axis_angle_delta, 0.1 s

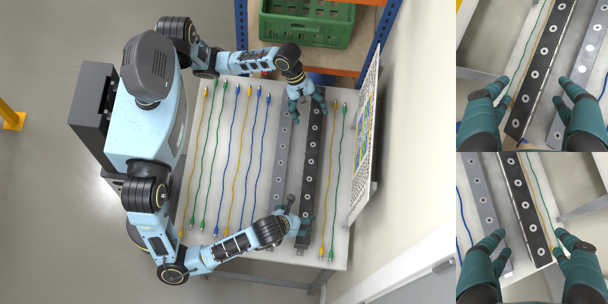R 478 -182 140, 36 39 -85, 92 -31 25, 77, tips 19 -49 134, 19 44 135, -19 44 135, -19 -44 135. L 484 171 135, 42 -38 -83, -89 -36 -29, 77, tips 19 49 134, 19 -44 135, -19 -44 135, -19 44 135. Base. Camera 406 -585 1849, -9 32 -94, 99 14 -4

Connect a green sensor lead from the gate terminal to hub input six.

right position: 0.1 0.0 0.0; rotation: -0.91 0.06 0.41 1.2; gripper: 9.4; thumb: 0.0 -0.5 -0.3; index: 0.0 1.0 -0.4; middle: 0.0 1.1 -0.4; ring: 0.0 -1.1 -0.4
left position: 0.0 0.2 -0.3; rotation: 0.32 -0.95 0.00 2.1; gripper: 9.4; thumb: 0.0 0.5 -0.3; index: 0.0 -1.0 -0.4; middle: 0.0 -1.0 -0.4; ring: 0.0 1.0 -0.4
base: 0.0 0.0 0.0
